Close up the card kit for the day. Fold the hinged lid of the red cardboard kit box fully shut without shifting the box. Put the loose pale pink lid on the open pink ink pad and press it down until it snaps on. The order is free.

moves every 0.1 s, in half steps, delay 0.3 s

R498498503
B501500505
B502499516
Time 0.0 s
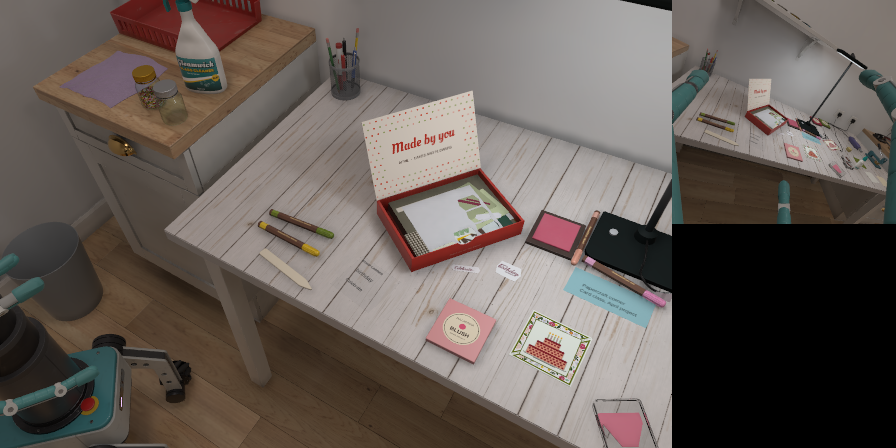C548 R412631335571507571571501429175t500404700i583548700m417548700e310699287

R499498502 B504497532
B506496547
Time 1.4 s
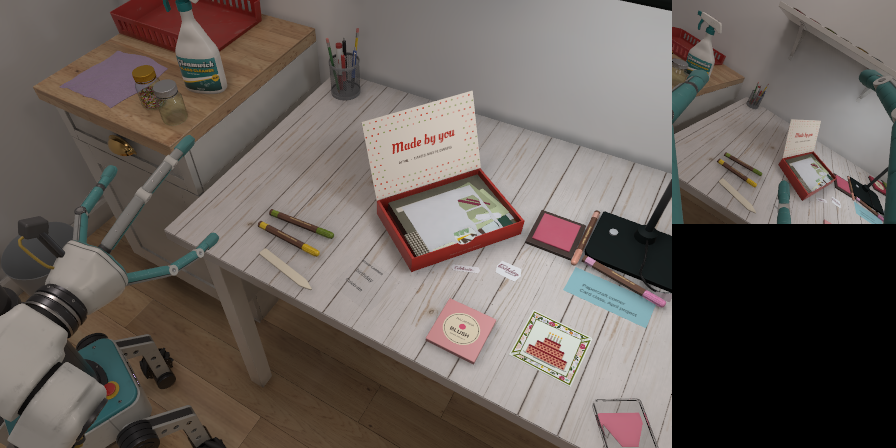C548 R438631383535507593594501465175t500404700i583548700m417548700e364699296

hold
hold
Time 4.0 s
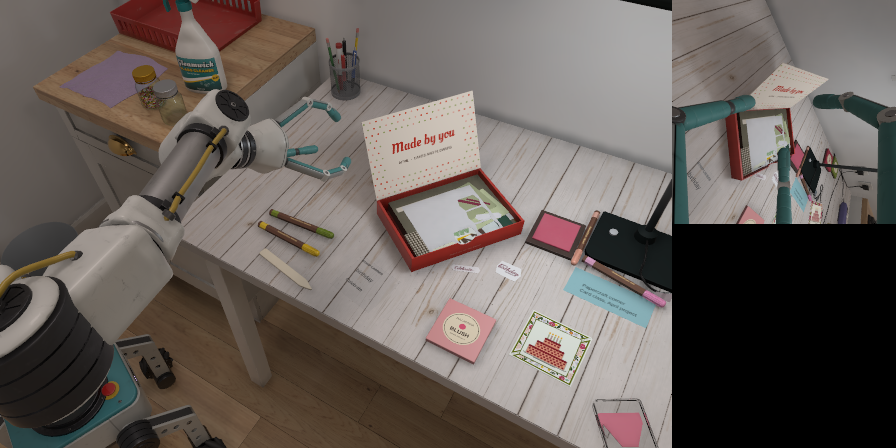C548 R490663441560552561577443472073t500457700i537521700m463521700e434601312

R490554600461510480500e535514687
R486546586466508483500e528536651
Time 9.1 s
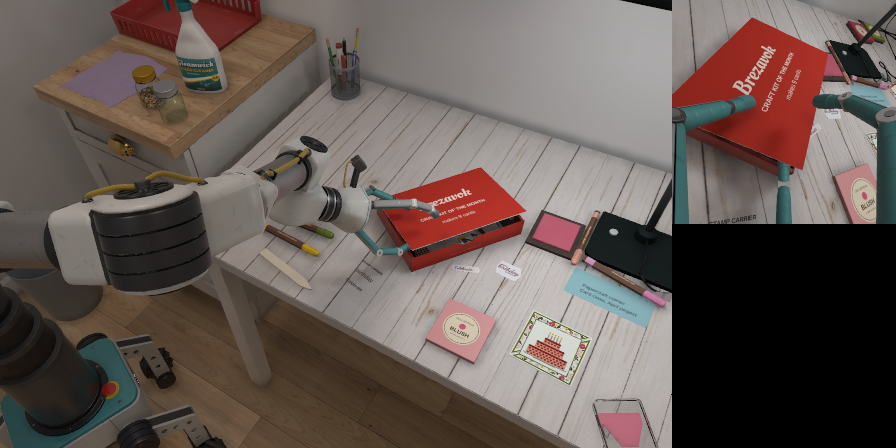C548 R528705428577557530536500407073t500457700i537521700m463521700e448607340

R491500500
R486504497
R481506494
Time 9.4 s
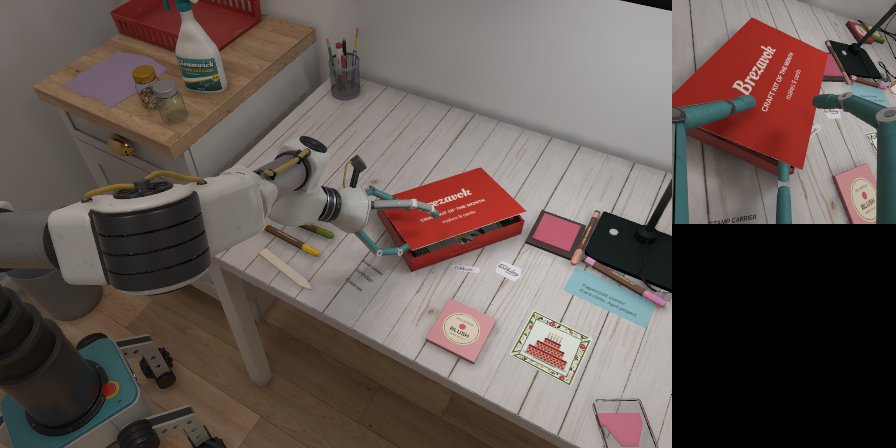C548 R528705428577557529536500407073t500457700i537521700m463521700e448607340

R477508492
R477508492
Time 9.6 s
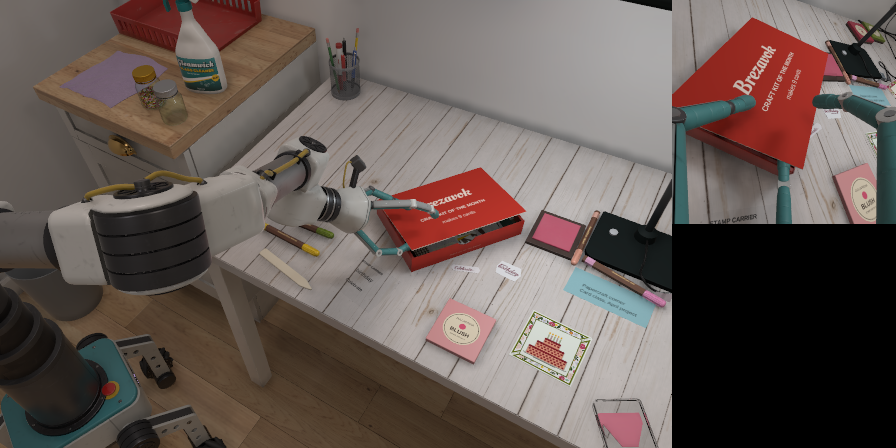C548 R528705428577557530536500407073t500457700i537521700m463521700e448607340

R478508494
R478508494
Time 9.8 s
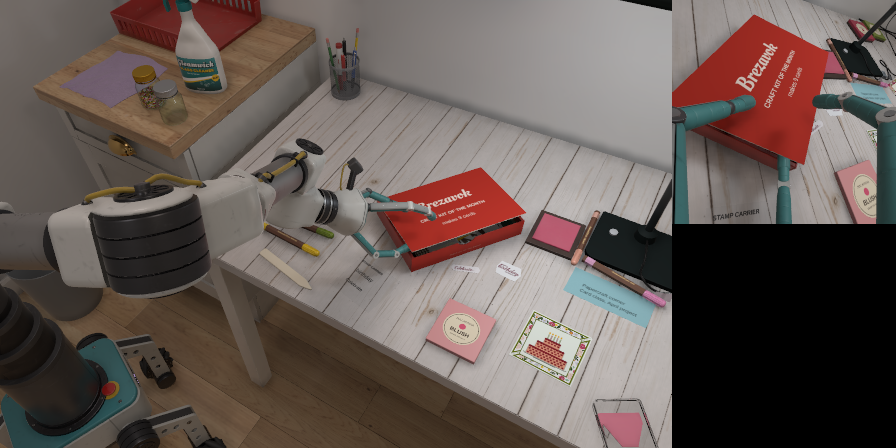C548 R526706428577557529536500407073t500457700i537521700m463521700e448608340

R477506492499500502500t500498500i502501500m496502500
R480498487496504507500t500492500i506504500m488505500
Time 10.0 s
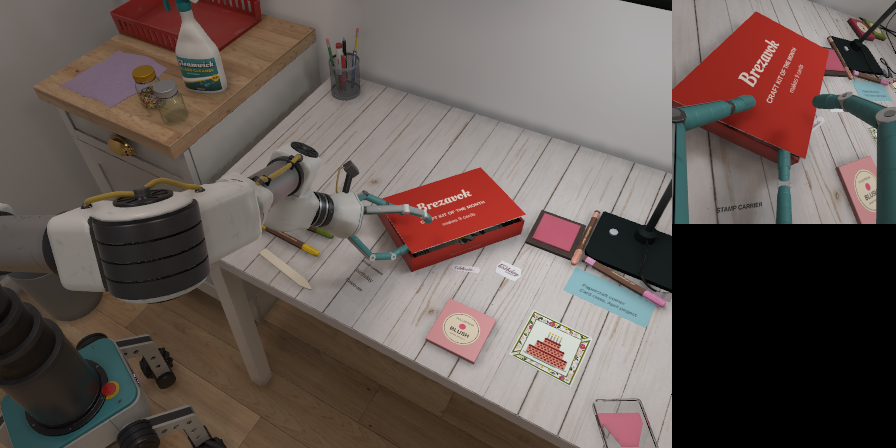C548 R525707427577557530536500407072t500457700i537521700m464521700e448608339

R489484482492508514500t500487500i511507500m487507500
R494472474486512522500t500484500i514508500m486508500
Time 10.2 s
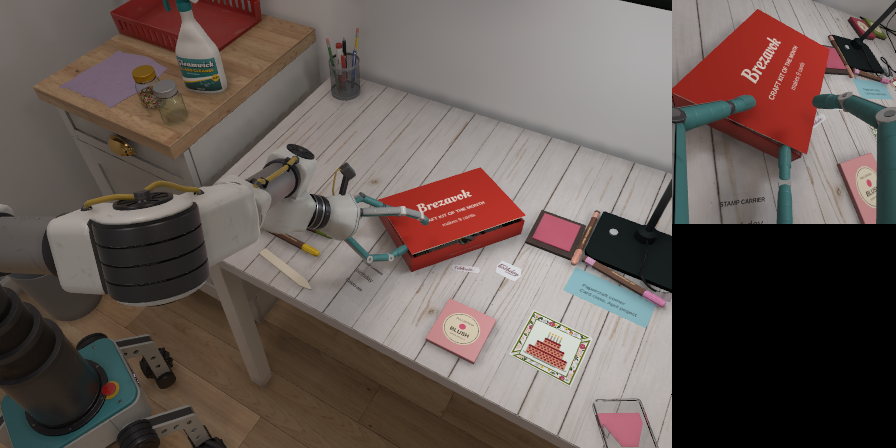C548 R523708426577557530536500407071t500457700i537521700m465521700e448609338

R500464468482516529500t500484500i515509500m487508500
R511466451478522527500t500484500i515509500m486508500
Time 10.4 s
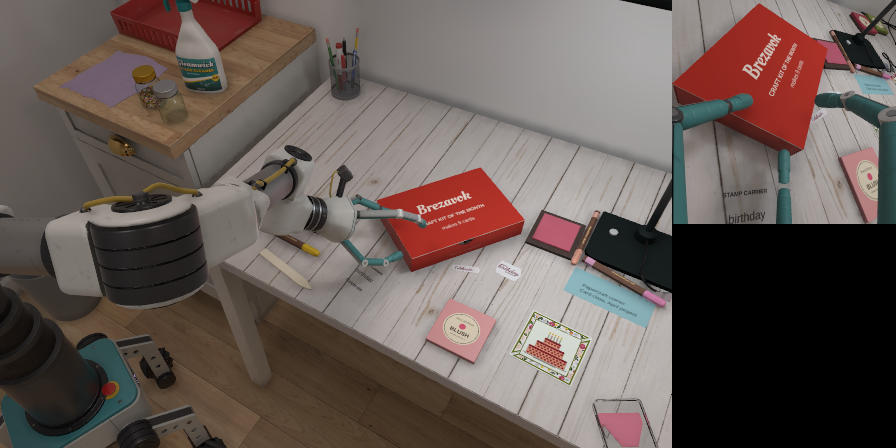C548 R522708425576559528535499406084t500452700i541524700m458524700e448608337

R526472437477526524500
R544490417477530512500e501492514
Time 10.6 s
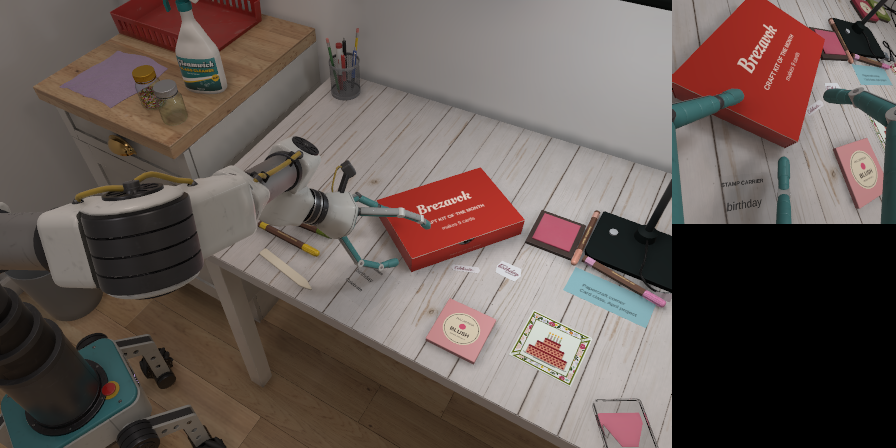C548 R521706422573565523532497405106t500441700i551529700m448530700e447605338

R558502404477530503500
R567512398477532496500t500499500
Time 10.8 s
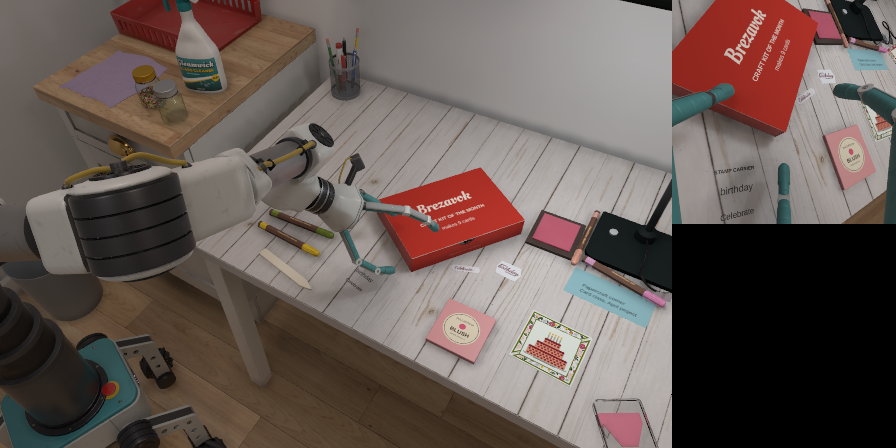C548 R522704418569571514526494404127t500430700i561535700m439535700e446600339

R570514395476532493500
R571516398476532493500
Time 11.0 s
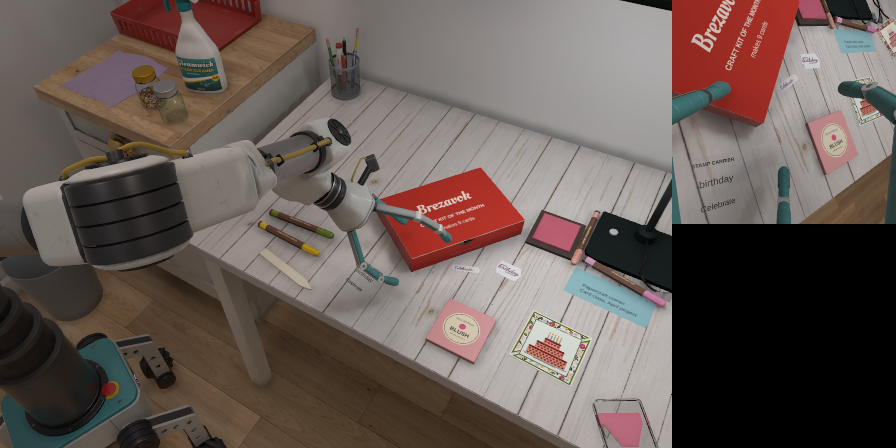C548 R526703410567575503518488402132t500428700i563536700m437536700e446598341

R570520400476532493500
R562528413475530491500e525546558
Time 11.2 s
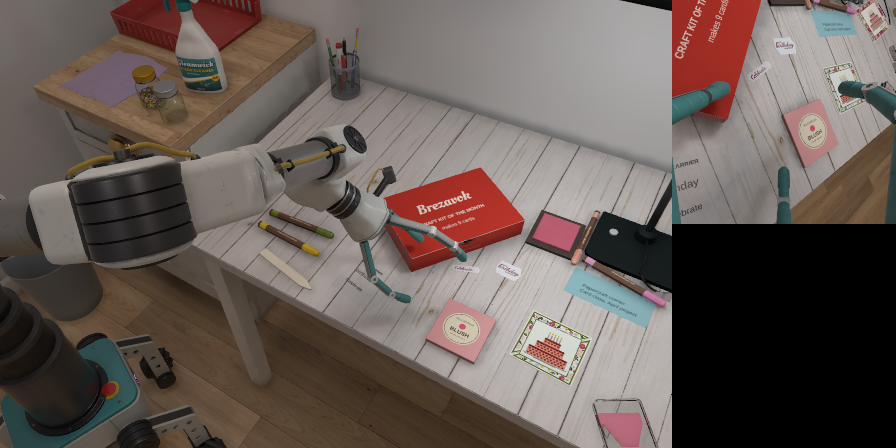C548 R532705400567574492509481402133t500427700i563537700m437536700e446599342

R552536433476528486500
R535536458478522486500
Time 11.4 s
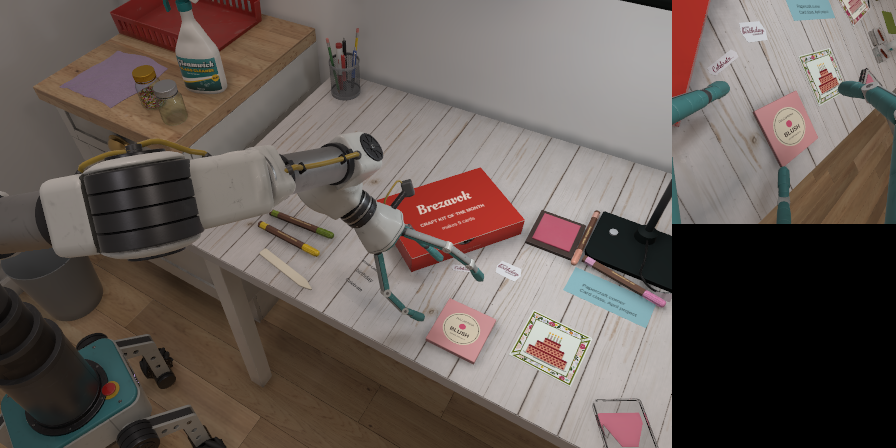C548 R539707391567572481499475403133t500427700i563537700m437536700e447600345

R522530478482514487500
R508516491489508491500
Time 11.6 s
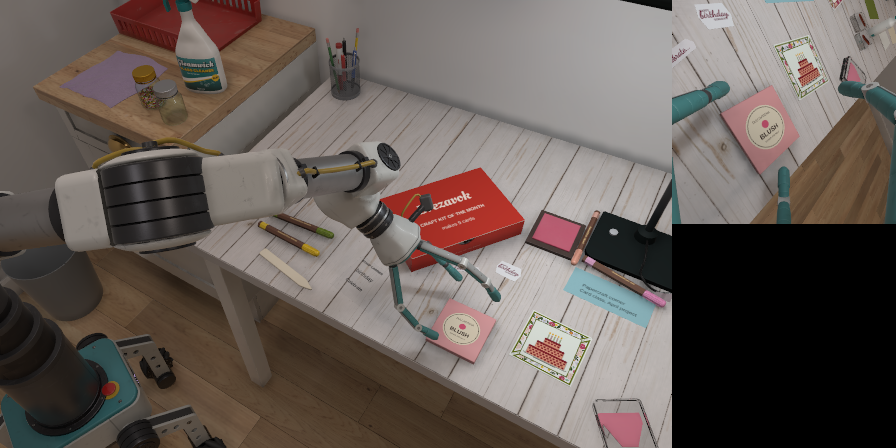C548 R544709382566568470490468406133t500427700i563537700m437536700e449603349

hold
hold
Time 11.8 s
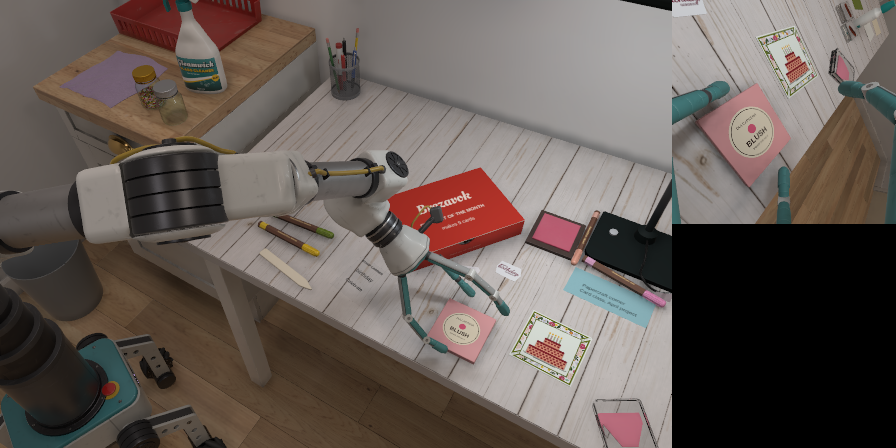C548 R548712378567563461483463409133t500427700i563537700m437536700e451607355

hold
R497498501
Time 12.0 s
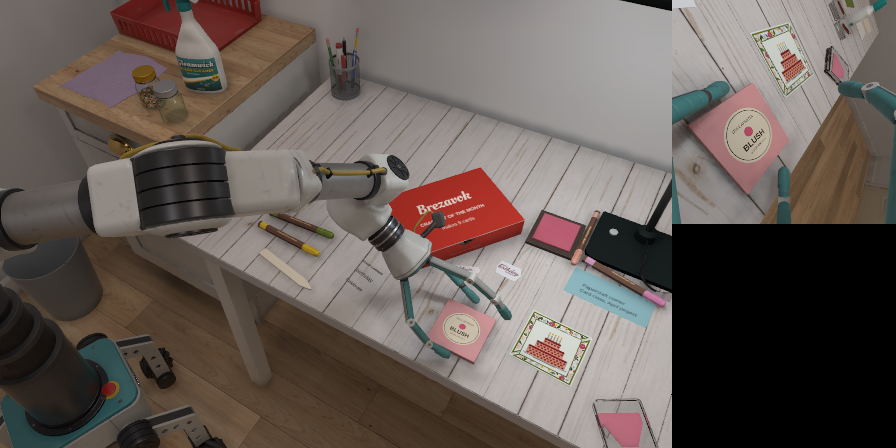C548 R549714377567561458480460411133t500427700i563537700m437536700e452609360

R496502503
R494504503
R494506503
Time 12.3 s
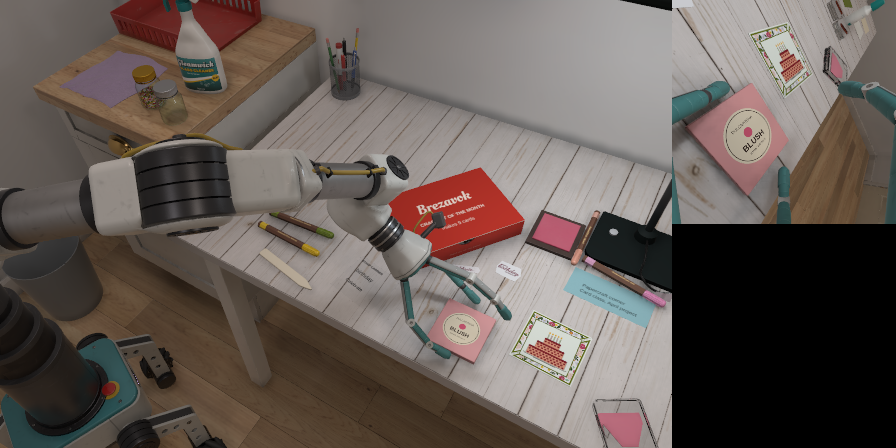C548 R549714377568560457479460411133t500427700i563537700m437536700e452610360

R494508503
R496510503
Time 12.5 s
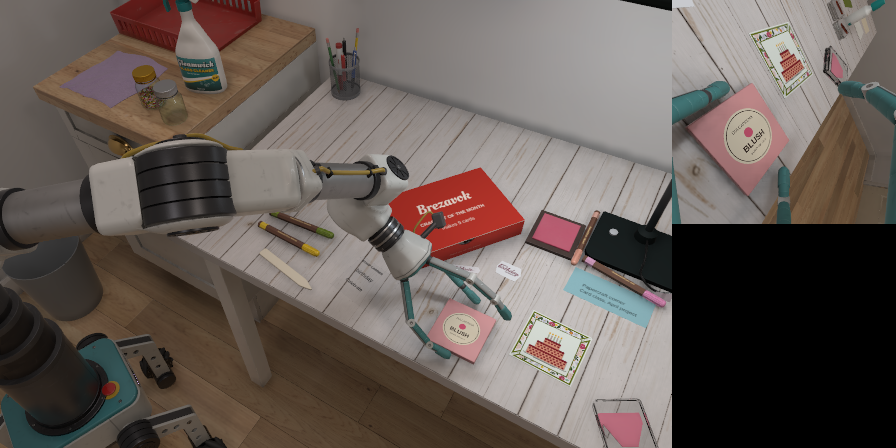C548 R549714378568560457480460411133t500427700i563537700m437536700e452610361

R497512501
R497512501
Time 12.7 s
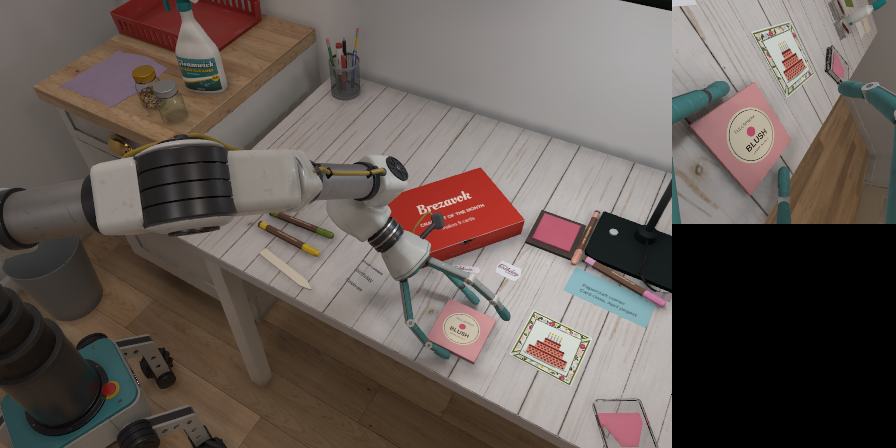C548 R548715378568560458480460411133t500427700i563537700m437536700e452610361

R497512501
R498496499
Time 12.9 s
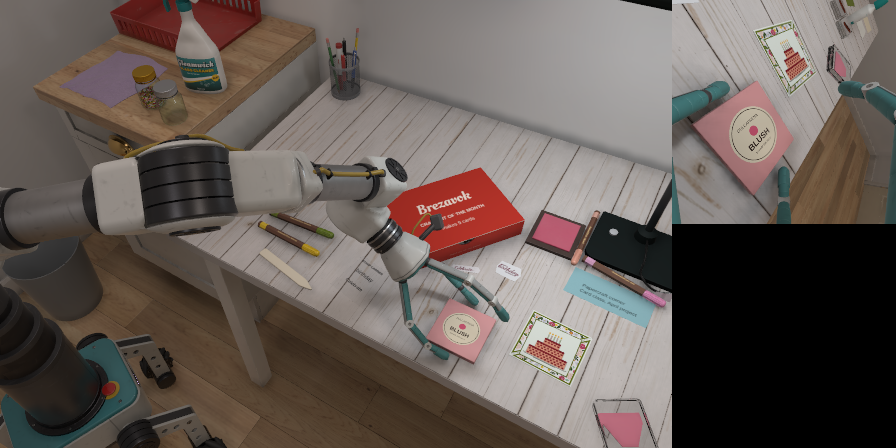C548 R548716378568560457480460411133t500427700i563537700m437536700e452611361

hold
Rt500498499
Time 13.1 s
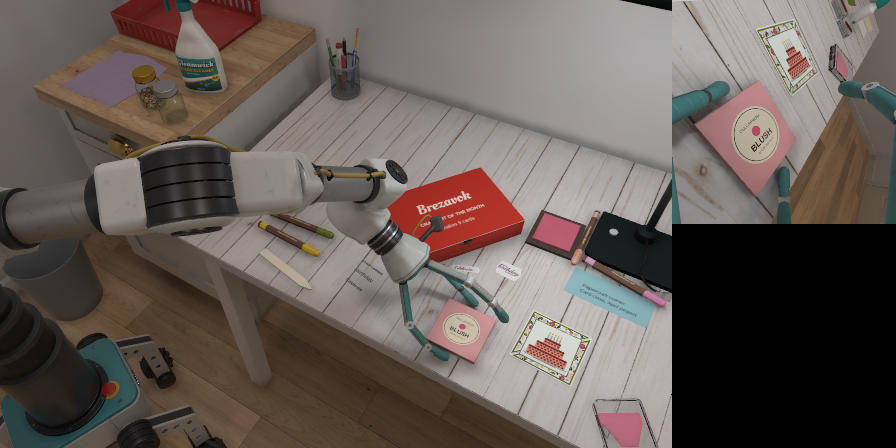C548 R548717378568560458479460411133t500427700i563537700m437537700e452611362

Rm499499499
R496496500
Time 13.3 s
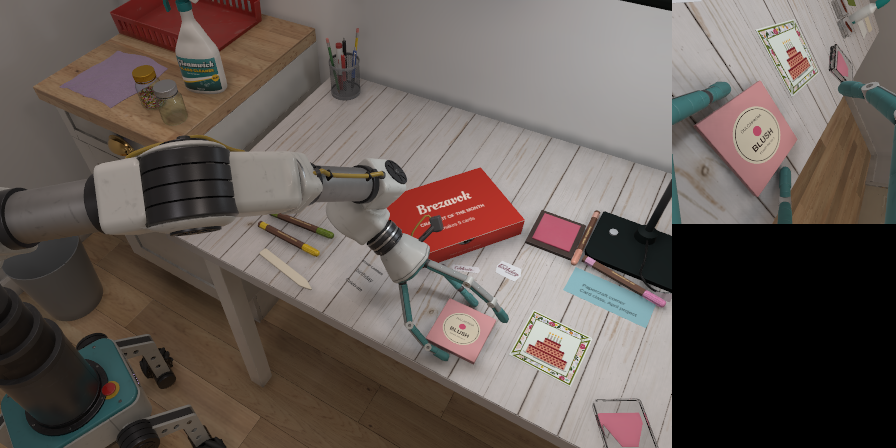C548 R548717378568560458479460411132t500428700i563537700m438538700e452612362

hold
Rt500505500i498499499m504498500
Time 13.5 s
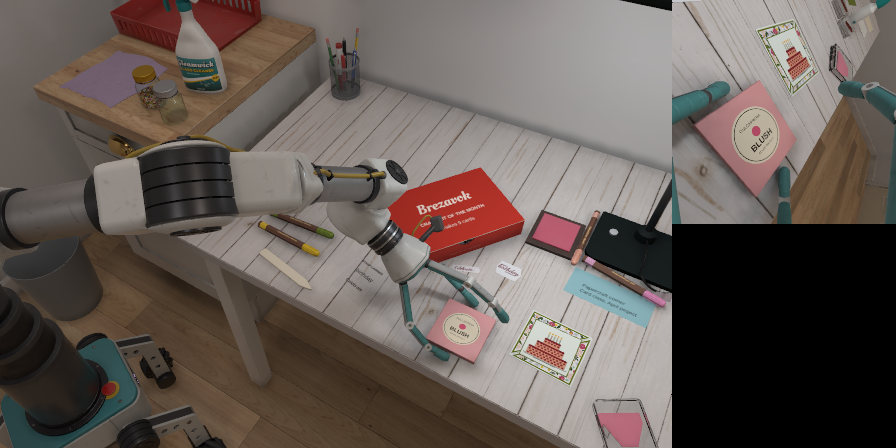C548 R548717378568560458480460411133t500427699i563537700m437536700e452611362

R495500502t500506500i493496499m506497500
R495504502t500506501i492495500m506497501
R494504503t500506500i495497500m506497500
Rt500511501i488493501m514492501
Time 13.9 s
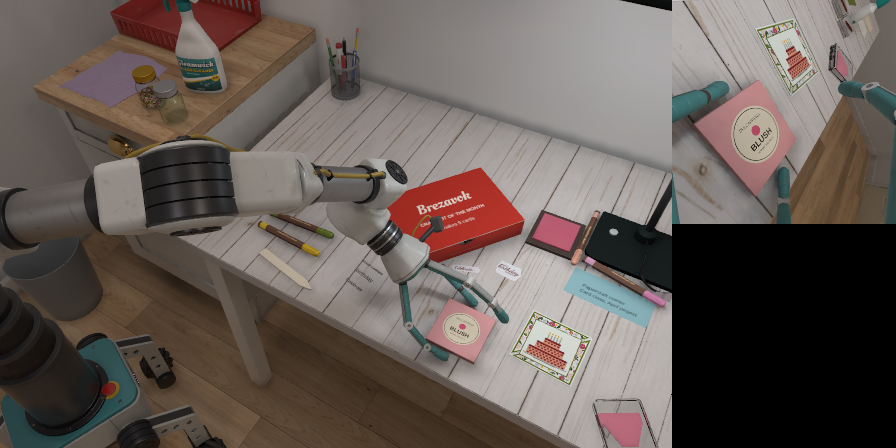C548 R548717378568560458480460411131t500428699i562536700m438536699e452611362

Rt500527498i468482497m533481497
Rt500526498i470483497m531480497
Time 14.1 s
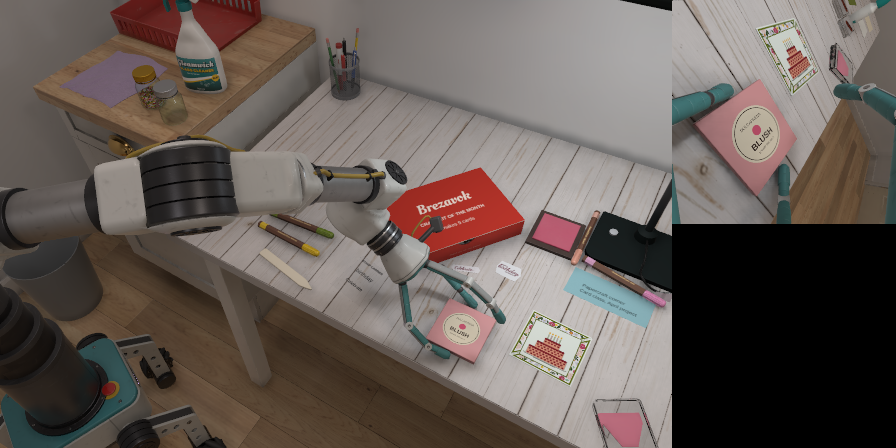C548 R548717378568560458480460411121t500433699i557533699m442533699e452611362

Rt500514500i493496500m514483500
R497494501t500502501i518510503m498483501
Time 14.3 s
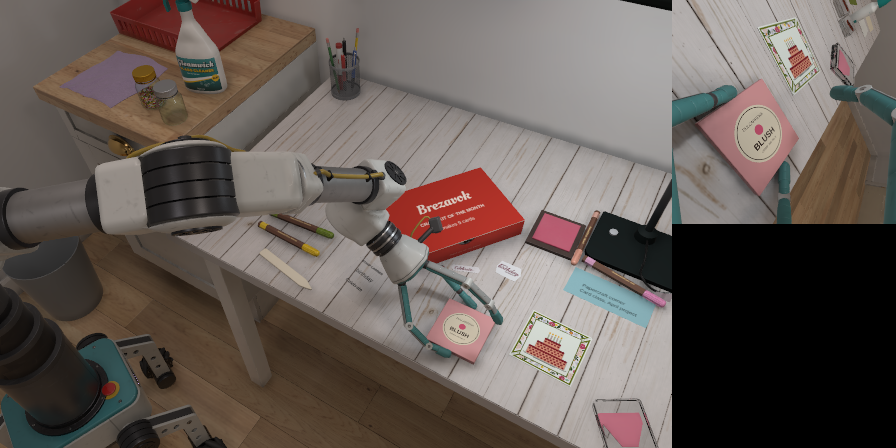C548 R548718378568560458480460411112t500437699i552530700m446532699e452612362

R497484501t500500501i522512502m495486500
R497466501t500501500i515509500m498492500
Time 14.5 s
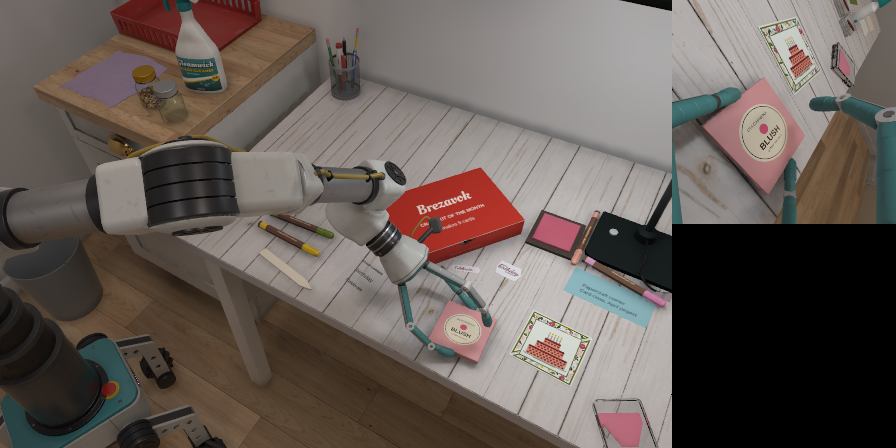C548 R548718378568560458480460411087t500441699i528516697m455538699e452612362

R496430500t500502500i508505500m501496500
R496402500t500502500i505503500m502498500
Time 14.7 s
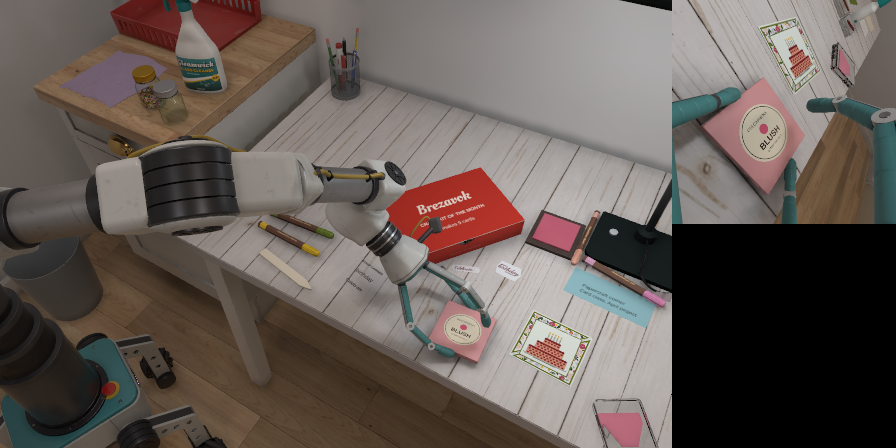C548 R548718378568560458480460411095t500439699i535520700m451535700e452612362

R496388500t500501500m502499500
R496400500t500502500m503498500e485460469
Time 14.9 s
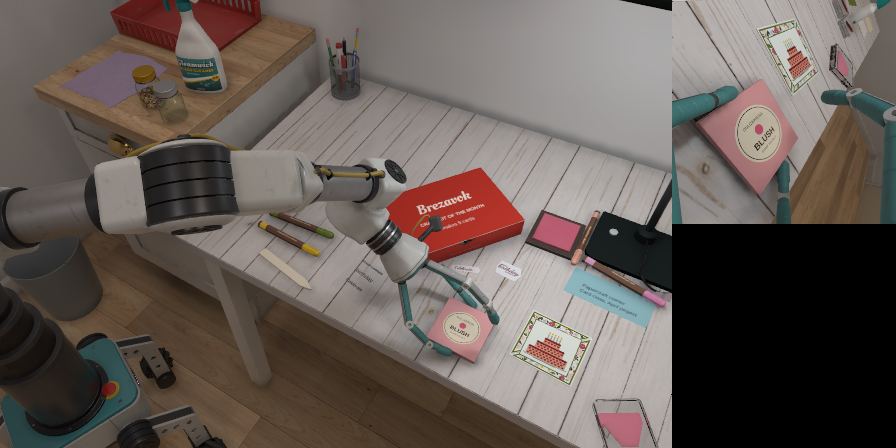C548 R548716378568560458480460411108t500437700i548527700m445531700e452611362

R498434499t500506500i495497500m508494500
Rt500508500i493496500m510493500
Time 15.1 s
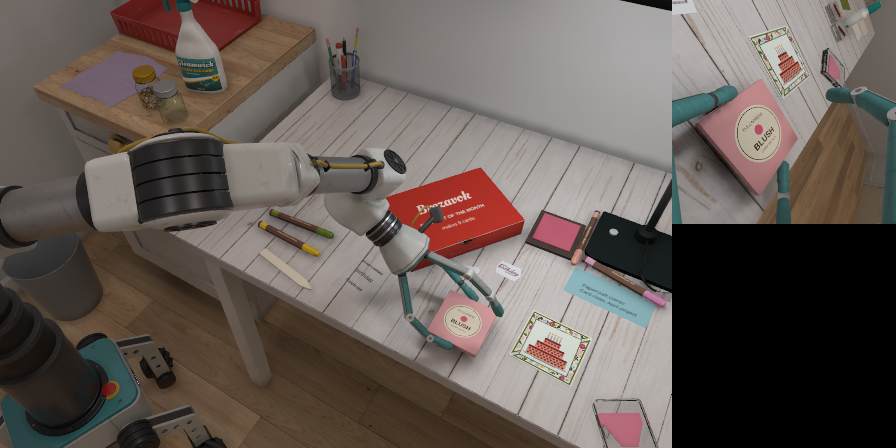C548 R548709378568560458480460411112t500436699i551530700m445531700e451606360

R498488499t500506500i496497500m508494500
Rt500506500m506493500
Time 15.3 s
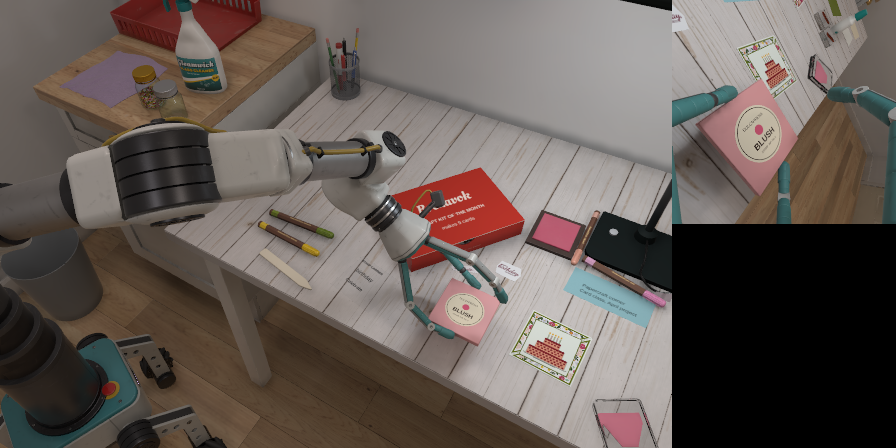C548 R548700378568560458480460411112t500436699i552530700m445532700e449601357

Rt500505500i502501499m504493500
Rt500503500i503502499m502495500
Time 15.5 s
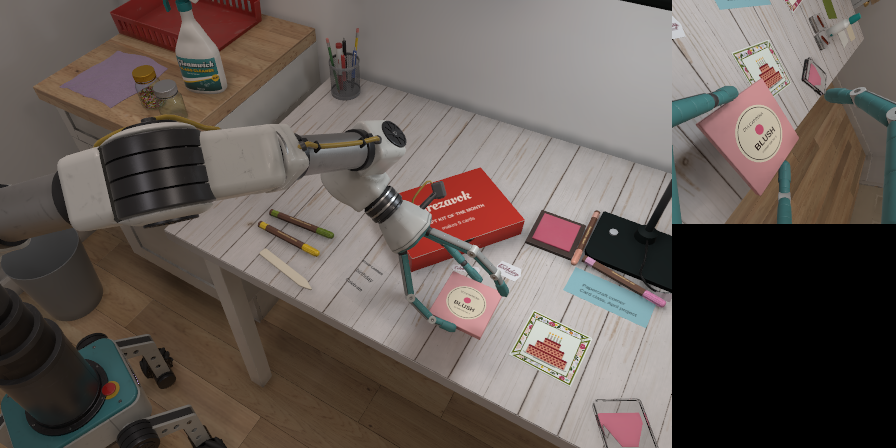C548 R548697378568560458480460411107t500437699i548528700m447532699e449600355

Ri503502500 B501497503
Ri503502500m502496500 B502490510
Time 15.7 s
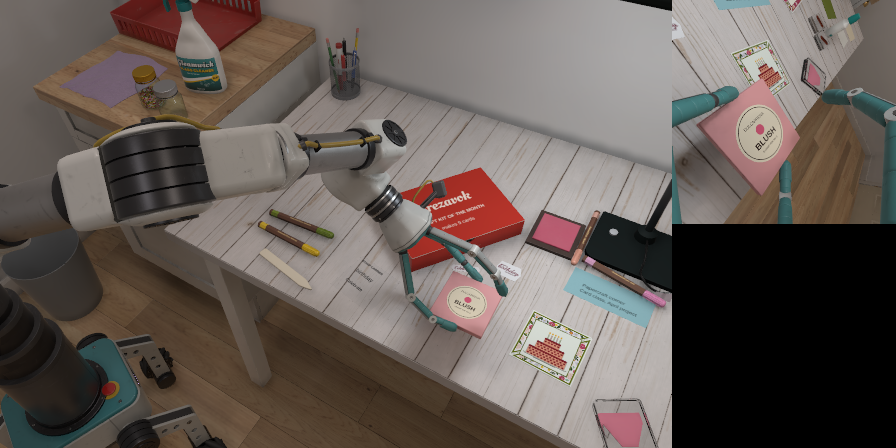C548 R548696378568560458480460411106t500438699i547527700m447532699e449600355

Rt500502500 B505480519
Rm503497500 B507469529
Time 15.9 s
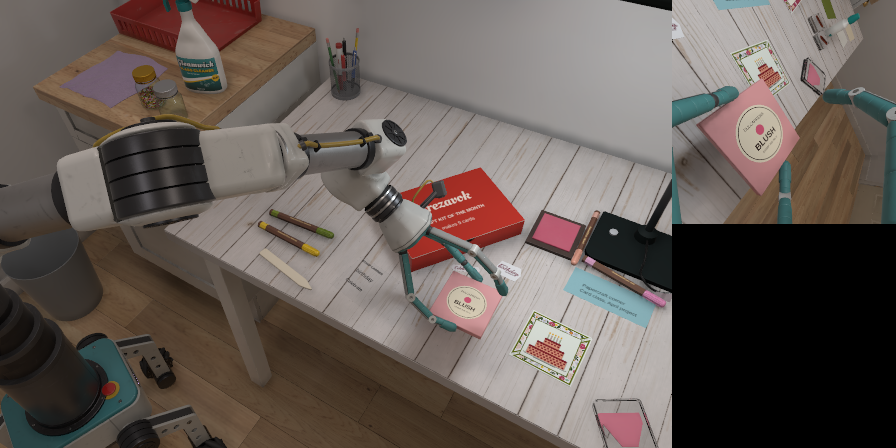C548 R548696378568560458480460411108t500437699i548528699m446532699e449600355

Ri501501500 B510460537
B512453545
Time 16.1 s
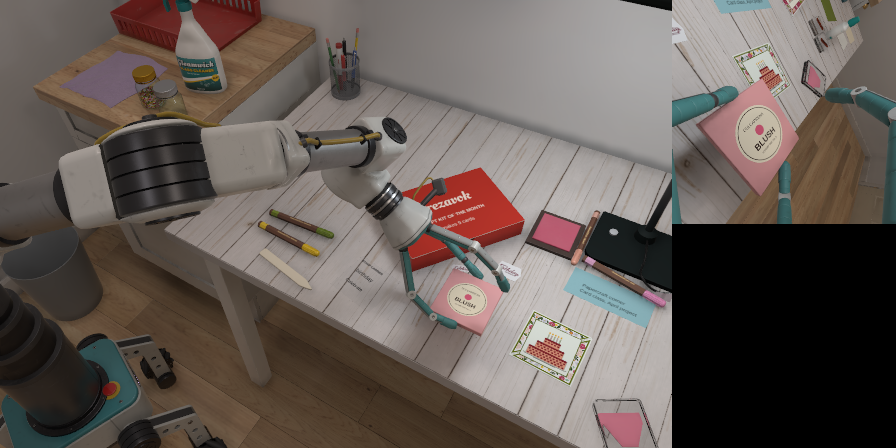C548 R549696381568560458481460410110t500437699i550529699m446532699e450600356

Rm502497500 B514447551
B515443556
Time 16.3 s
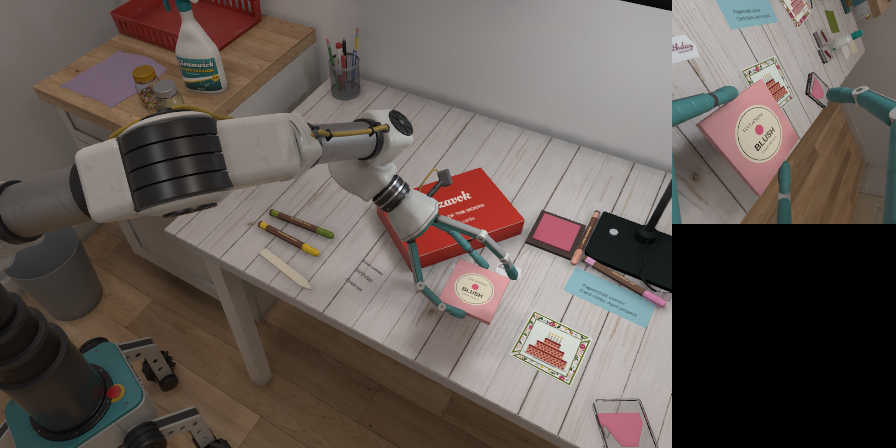C548 R554696386570560461484460410111t500437699i551529699m445532699e457600357

B517440559
Ri501500500 B518437562
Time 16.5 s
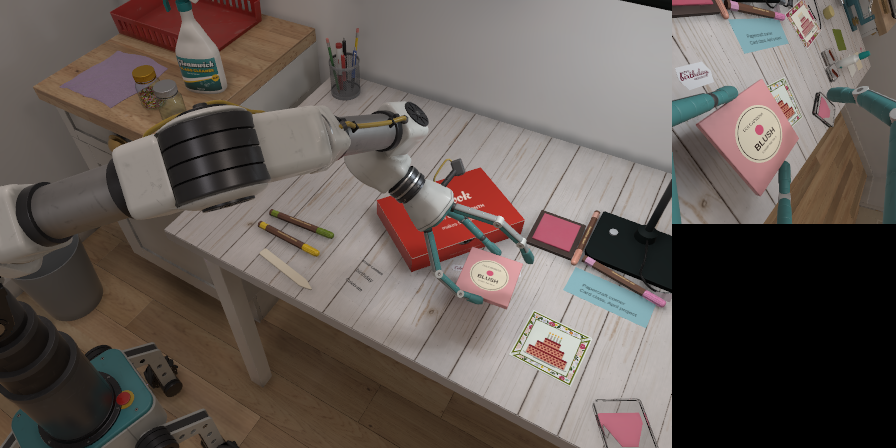C548 R562696394572560466490460409111t500437699i551530699m446532699e467600360

B518436563
B517436562
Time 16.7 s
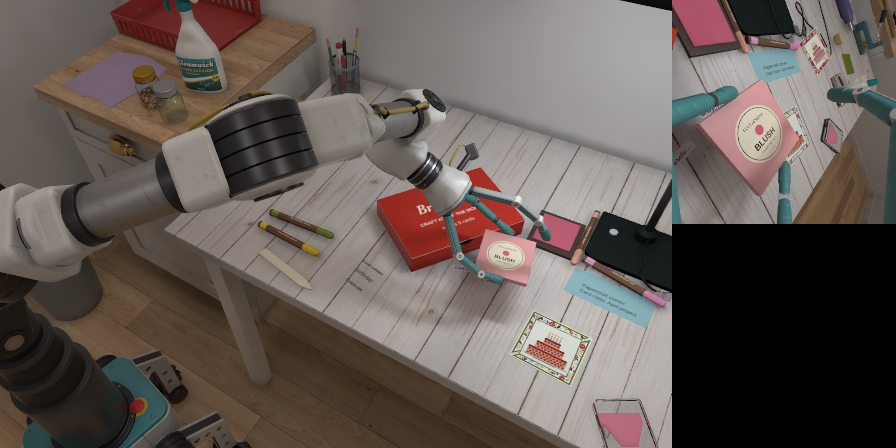C548 R571697406575560472498460408112t500437699i552530699m445532699e479600364

B517439560
B516442557
